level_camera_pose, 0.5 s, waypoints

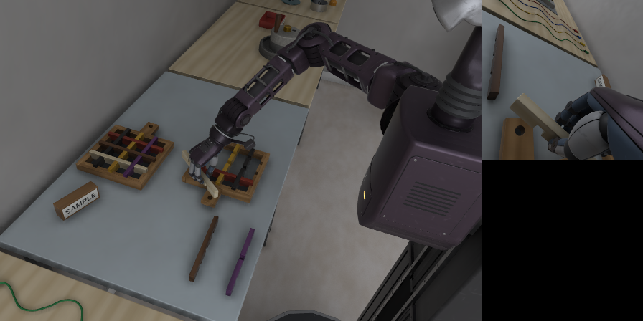R -26 734 731, 0 100 -1, -83 -1 -56, 7, tips 13 29 105, 20 49 105, 4 49 106, -8 33 50, -17 31 48. Base. Camera 1653, 7 67 74, 99 -10 0
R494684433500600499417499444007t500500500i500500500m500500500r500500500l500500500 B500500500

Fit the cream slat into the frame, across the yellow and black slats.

R516684464500600499459499409000t502520493i498491497m500490495l501500500
